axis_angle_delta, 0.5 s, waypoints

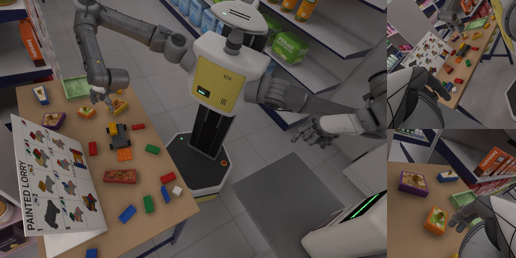R 396 -417 115, 1 1 -100, -2 -100 -1, 81, tips 11 2 134, 26 99 136, 6 100 135, -10 43 71. L 271 397 378, 0 0 -100, -42 91 0, 55, tips 11 -2 134, 16 -100 136, 7 -47 80, -11 -44 71. Base. Camera 839 191 867, -60 -20 -77, -49 85 16

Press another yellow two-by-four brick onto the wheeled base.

right position: -14.5 -8.7 -2.9; rotation: -0.01 0.00 -1.00 33.7; gripper: 8.1; thumb: 0.0 0.0 0.0; index: 0.0 0.0 0.0; middle: 0.0 0.0 0.0; ring: 0.0 0.0 0.0
left position: 0.0 0.0 0.0; gripper: 5.5; thumb: 0.0 -0.1 0.0; middle: 0.0 0.0 0.0; ring: 0.0 0.0 -0.1
base: 0.0 0.0 0.0
